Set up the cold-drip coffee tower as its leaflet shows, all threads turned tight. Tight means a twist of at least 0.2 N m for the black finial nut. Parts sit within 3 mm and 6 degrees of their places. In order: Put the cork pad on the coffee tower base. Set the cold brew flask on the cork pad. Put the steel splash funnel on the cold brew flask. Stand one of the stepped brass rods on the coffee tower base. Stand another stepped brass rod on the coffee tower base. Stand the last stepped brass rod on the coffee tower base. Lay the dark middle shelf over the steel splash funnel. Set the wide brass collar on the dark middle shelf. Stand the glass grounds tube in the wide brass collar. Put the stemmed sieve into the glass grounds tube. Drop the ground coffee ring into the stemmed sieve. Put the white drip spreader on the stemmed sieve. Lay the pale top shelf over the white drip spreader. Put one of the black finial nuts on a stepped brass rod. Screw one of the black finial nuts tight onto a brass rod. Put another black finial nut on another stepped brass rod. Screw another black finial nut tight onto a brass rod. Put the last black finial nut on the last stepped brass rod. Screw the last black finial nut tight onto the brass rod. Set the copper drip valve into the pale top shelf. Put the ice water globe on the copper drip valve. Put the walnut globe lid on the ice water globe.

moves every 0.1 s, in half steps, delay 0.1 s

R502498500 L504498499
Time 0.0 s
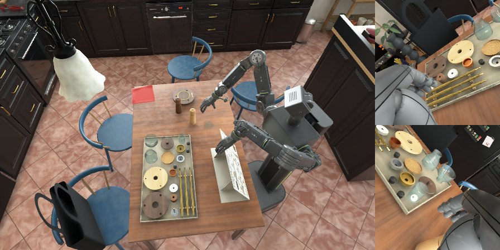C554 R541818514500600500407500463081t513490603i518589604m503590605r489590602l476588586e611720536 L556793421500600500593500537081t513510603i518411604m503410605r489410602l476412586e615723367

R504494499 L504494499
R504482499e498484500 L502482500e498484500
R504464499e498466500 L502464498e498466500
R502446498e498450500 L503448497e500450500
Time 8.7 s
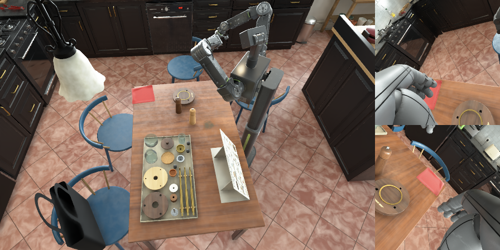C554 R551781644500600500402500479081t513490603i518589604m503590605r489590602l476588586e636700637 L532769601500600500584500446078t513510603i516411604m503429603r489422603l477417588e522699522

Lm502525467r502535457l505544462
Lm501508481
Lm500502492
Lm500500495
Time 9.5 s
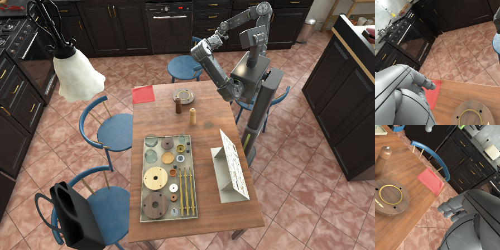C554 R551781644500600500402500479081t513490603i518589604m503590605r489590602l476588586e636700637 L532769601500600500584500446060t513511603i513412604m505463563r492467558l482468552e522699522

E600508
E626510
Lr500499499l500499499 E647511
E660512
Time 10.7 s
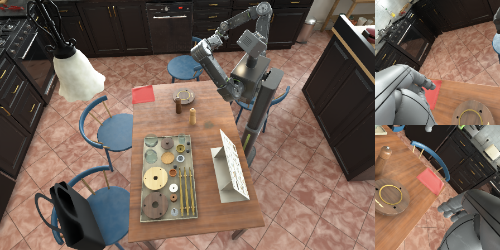C554 R551781644500600500402500479081t513490603i518589604m503590605r489590602l476588586e636700637 L532769601500600500584500446060t513511603i513412604m505463563r492467556l482467550e522699522

hold
hold
hold
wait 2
L487512480t500499500i500501500
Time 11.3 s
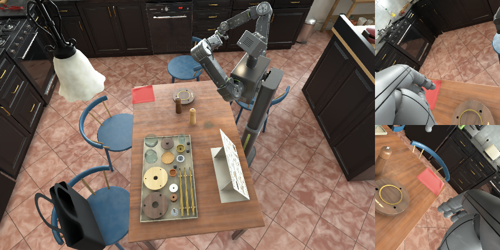C554 R551781644500600500402500479081t513490603i518589604m503590605r489590602l476588586e636700637 L532769601500600500584500446060t513511603i513412604m505463563r492467556l482467550e522699522

L471526460498502499500t500494501i500507500
L454542435499504497500t500490499i500512493
L440554419498504496500t500488495i500511491
L434562411498506496500t500487488i500511487e448526425
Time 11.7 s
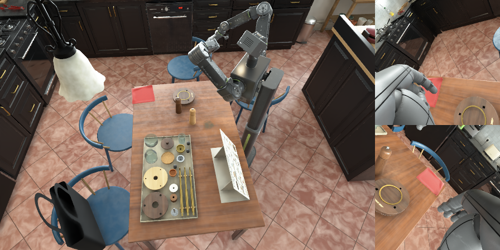C554 R551781644500600500402500479081t513490603i518589604m503590605r489590602l476588586e636700637 L526774594501600500584499445047t513503604i513424602m505463563r492467556l482467550e518701518

L431566407t500489488i500510492e453530421
L431566407497506498500t500489491i501510495e456534416
L431566407497506498500t501489496i501509498e457542411
L431566407495506497500t501490499i501510500e452560403
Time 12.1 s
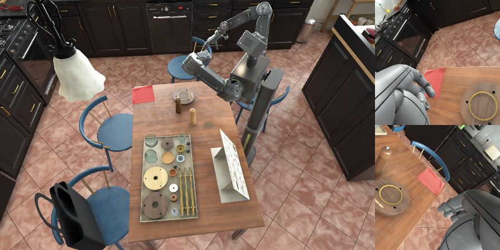C554 R551781644500600500402500479081t513490603i518589604m503590605r489590602l476588586e636700637 L514785579503600498582497442026t513488591i513436592m505463563r492467556l482467550e509706504

L431566407498504496500t501489500i500505500e448588391
L430566406498504496500t501492500i501505500e453612380
L430566406497504498500i501504500e468614378
L431566404497506498500t500501499i501504499r500500499e489608379
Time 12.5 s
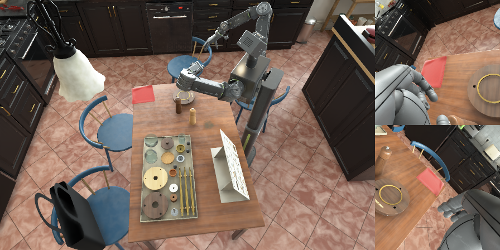C554 R551781644500600500402500479081t513490603i518589604m503590605r489590602l476588586e636700638 L501797563505600497580494440011t514477591i514443592m505463563r492467556l482467550e500719485

L435568404497506498500t500497497i502511495m500500498r500500498l500500498e504600384
L439568402497504498500t500501500i500501500m500500499r500499500l501500500e518588389
L440566400497504498500t500497499i500503499r500499500e530578396
L444566398497504498500t500500501i499495502m500500501r500500501l500500501e538568406
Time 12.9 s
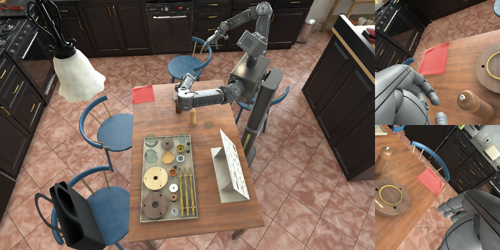C554 R551781644500600500402500479081t513490603i518589604m503590605r489590602l476588586e636700637 L489809547507600494577491437006t515475590i516450590m505463561r492466555l482467550e500737464

L447566398497506498500i499497501e542560418
L450568395497506498500e545550425
L453568395
L459566393497504498500
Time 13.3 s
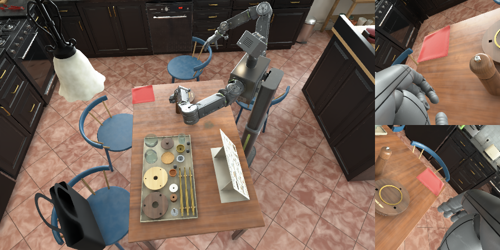C554 R551781644500600500402500479081t513490603i518589604m503590605r489590602l476588586e636700637 L479821529509599492575488435007t514475590i515447591m505463562r492466556l482467550e507748448

L461566393497504498500
L465566390497506498500
L466566389497506498500
L469566388
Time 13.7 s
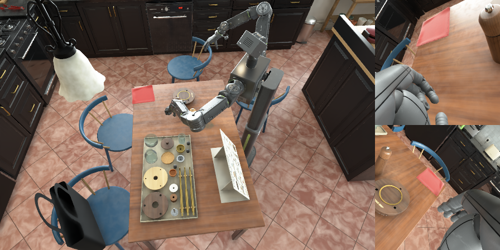C554 R551781644500600500402500479081t513490603i518589604m503590605r489590602l476588586e636700638 L472833510510599490573486433007t514475590i515446591m505463562r492466556l482467550e514753439

L472566387497504498500
L474564389497504498500
L474564389497506498500
L474564389497506498500
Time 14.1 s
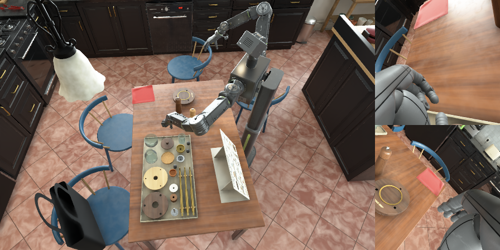C554 R551781644500600500402500479081t513490603i518589604m503590605r489590602l476588586e636700638 L466845491512599488570483431007t514475590i515446591m505463562r492466556l482467550e519755435

L472564387497506498500
L472564387e489526514
L474564389498504499500
L475560397498504499500
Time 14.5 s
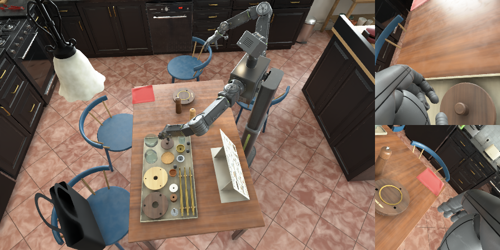C554 R551781644500600500402500479081t513490603i518589604m503590605r489590602l476588586e636700638 L461856471514598487568481429007t514475590i515446591m505463562r492466556l482467550e518757435

L478552411497506501500
L482540432497504501500
L489530450497504501500
L494516472
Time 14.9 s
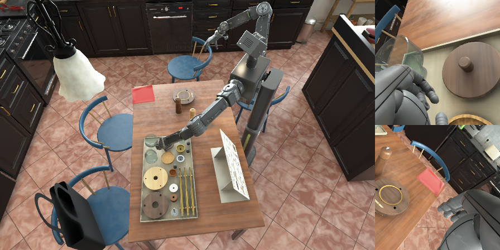C554 R550781644500600500402500479081t513490603i518589604m503590605r489590602l476588586e636700637 L457865456514598485566480427007t514475590i515446591m505463562r492466556l482467550e516764439

L499506487
hold
hold
hold
hold
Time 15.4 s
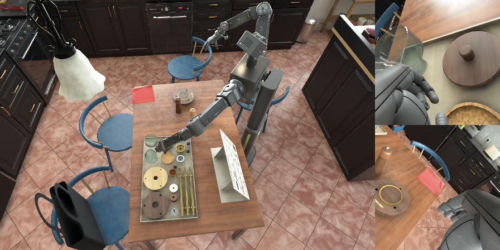C554 R551781644500600500402500479081t513490603i518589604m503590605r489590602l476588586e636700637 L456867453514598485565479427007t514475590i515446591m505463562r492466556l482467550e515766440

hold
L504496500
hold
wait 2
L502520501
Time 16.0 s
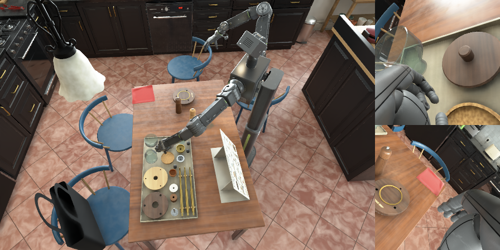C554 R551781644500600500402500479081t513490603i518589604m503590605r489590602l476588586e636700637 L457867453514598485565479427007t514475590i515446591m505463562r492466556l482467550e515766440

L501544503
L501554503e493554526
L502548501e498550522
L503530499e501534513
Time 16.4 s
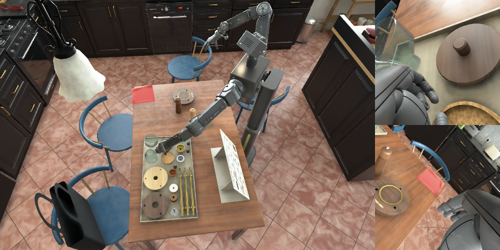C554 R550781644500600500402500479081t513490603i518589604m503590605r489590602l476588586e636700637 L456874454514598485565479427007t514475590i515446591m505463562r492466556l482467550e514771443

Le500516507
hold
L503498499l501500500
hold
Lt500497500i500502500
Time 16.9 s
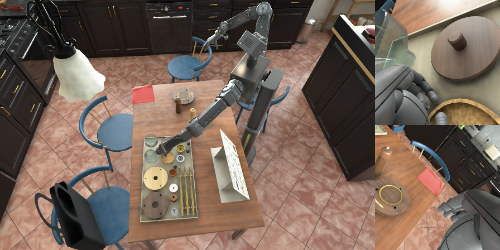C554 R551781644500600500402500479081t513490603i518589604m503590605r489590602l476588586e636700637 L456876454514598485565479427007t514475590i515446591m505463562r492466556l482467550e514775444

Lt500495500i500505500
Lt500496500
Li500505500
Lt500498500i500505500
Li501505500
